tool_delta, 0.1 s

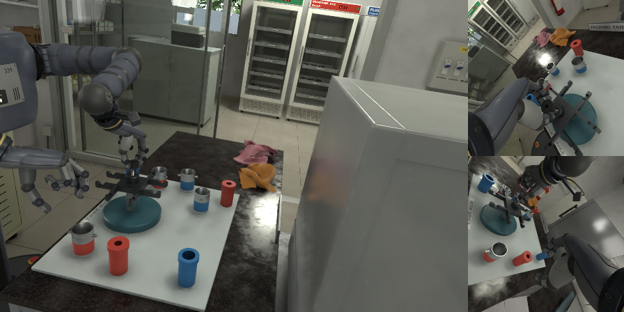R -296 371 535, 34 94 -2, 70 -24 67, 47, tips 15 16 124, 23 77 125, 6 77 125, -10 40 66, -21 40 59. L -233 405 796, 0 100 0, -45 0 -89, 24, tips 15 -28 124, 24 -67 125, 5 -67 125, -10 -43 56, -22 -42 51. Camera 599, 5 40 92, 99 -13 0

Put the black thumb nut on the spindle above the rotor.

R500500500t500500500i500500500m499500500r500500500l499500500 L499500501500500501485t504461481i496522492m500519491r500501500l500500500
